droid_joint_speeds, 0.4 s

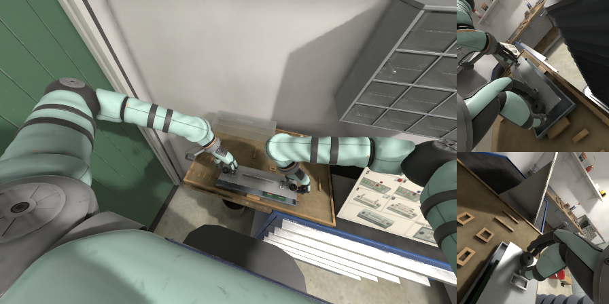R joints 79 30 -93 99 135 -135 -123, 366 -124 1045, -1 0 -100, -19 -98 0, 32, tips 13 17 105, 21 62 106, 5 61 105. L joints 72 64 -94 114 112 -36 -29, 360 135 1045, 0 1 -100, -3 100 1, 31, tips 13 -18 104, 20 -61 105, 6 -61 106. Torso joints 435. Base. Head 18 52. Camera 66 26 1560, 58 19 -79, 31 -95 0

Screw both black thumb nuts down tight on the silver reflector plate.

[-0.01, 0.01, 0.01, 0.07, -0.08, -0.03, -0.07, 0.61, 0.000, 0.000, 0.000, 0.000, 0.000, 0.000, 0.000, 0.000, 0.000, 0.02, 0.03, -0.05, 0.06, -0.22, 0.13, 0.26, 0.62, 0.000, 0.000, 0.000, 0.000, 0.000, 0.000, 0.000, 0.000, 0.000, 0.000, 0.000, 0.000, 0.000, 0.00, 0.00]
